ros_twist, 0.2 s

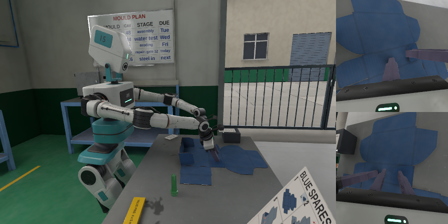R 676 -58 35, 33 41 -85, 4 -91 -42, 45. L 662 27 20, 34 -42 -84, -12 -91 40, 0. Base. Camera 611 -1092 544, -19 95 -23, 98 19 -4

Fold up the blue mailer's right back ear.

right_twist: {linear: {x: 0.000, y: 0.000, z: -0.003}, angular: {x: 0.00, y: 0.00, z: 0.00}}
right_gripper: {position: 0.045}
left_twist: {linear: {x: -0.034, y: 0.108, z: 0.134}, angular: {x: 0.18, y: 0.02, z: 0.08}}
left_gripper: {position: 0.040}
cmd_vel: {linear: {x: 0.000, y: 0.000}, angular: {z: 0.00}}
